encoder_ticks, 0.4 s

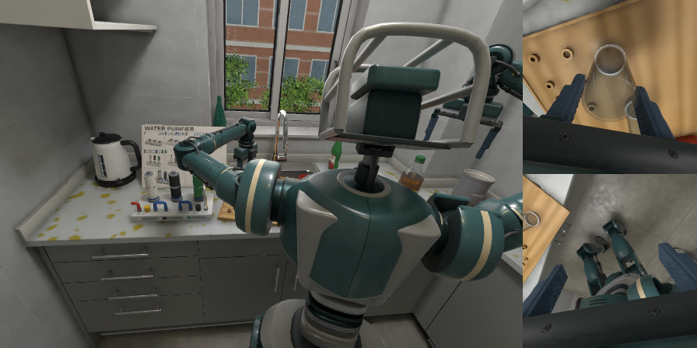R joints 162 53 -112 106 -39 114 -95, 281 -249 459, 0 0 -100, -48 -88 0, 110. L joints 83 60 -79 86 86 -95 94, 500 379 144, 0 0 -100, 93 -37 0, 58. Torso joints 388. Base. Camera -428 116 686, 85 17 -50, 24 -97 7
3889,2650,774,3256,1606,3340,963,110,2996,2733,1152,3027,3028,965,3116,58,388,0,0,2048

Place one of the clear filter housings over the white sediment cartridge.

3889,2650,774,3256,1606,3340,963,110,3045,2763,1183,2969,3036,892,3129,47,388,0,0,2048
